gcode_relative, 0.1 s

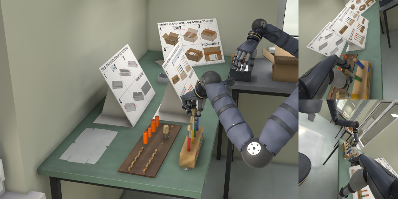R 368 -301 1024, 6 20 -98, 28 94 21, 96, tips 15 -12 123, 21 106 124, 4 106 125, -13 107 122, -28 104 102. L 506 101 941, 5 -6 -100, -71 70 -8, 9, tips 15 -35 124, 24 -59 125, 6 -59 124, -10 -43 56, -22 -42 51. Base. Camera 175 1544 1618, 31 -87 -38, -94 -34 0

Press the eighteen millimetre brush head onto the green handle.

T2 G91 G1 X-0.3 Y0.3 Z5.0 A0.0 B0.0 C0.0 S0.0
T2 M100 (thumb) 0.0 1.9 0.0
T2 M100 (index) 0.1 -1.1 0.2
